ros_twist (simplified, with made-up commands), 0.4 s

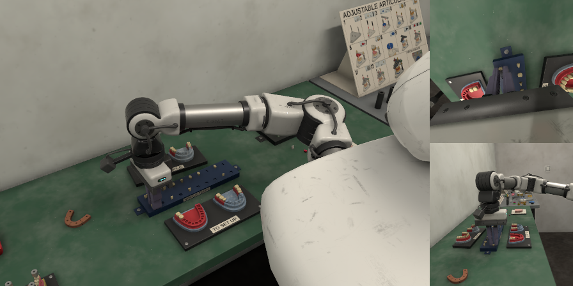R 658 233 28, -1 0 -100, 98 21 -1, 8. Base. Camera -19 338 689, 75 -28 -60, -36 -93 -1

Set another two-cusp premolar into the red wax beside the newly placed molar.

twist: {linear: {x: 0.000, y: 0.000, z: 0.009}, angular: {x: 0.00, y: 0.00, z: 0.00}}
gripper: {position: 0.000}
cmd_vel: {linear: {x: 0.000, y: 0.000}, angular: {z: 0.000}}
